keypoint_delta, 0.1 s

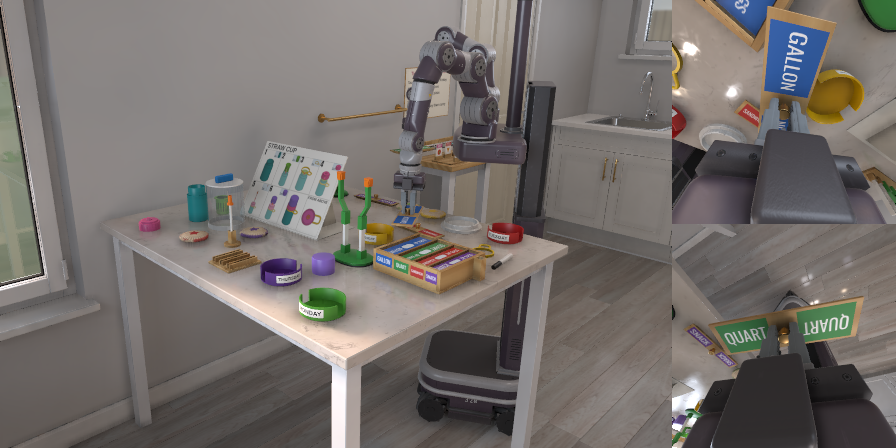R 343 487 2582, -1 100 0, 87 1 50, 17. L 237 554 1817, 0 100 2, -95 0 30, 17. Base. Camera 1555, 0 32 95, 100 0 0

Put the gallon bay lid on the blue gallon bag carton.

R500500500506499503495499497 L493498445509500500493500494 B500500500
